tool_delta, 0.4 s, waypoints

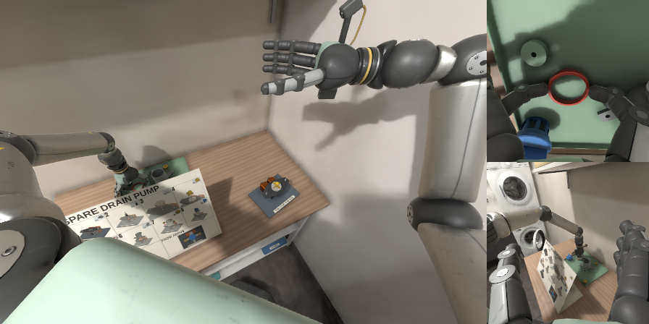R 51 135 347, -99 7 9, 9 2 100, 126, tips 0 -75 145, 23 74 147, 0 74 147, -23 74 147. L -521 731 463, 0 100 1, 90 -1 43, 48, tips 0 35 131, 23 -97 134, 0 -31 131, -23 -98 133. Base. Camera 738, 0 76 65, 100 0 0

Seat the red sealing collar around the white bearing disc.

R500500500500500500500 L500500450501500500485t500499500i500505504m500503499r500506504 B500500500
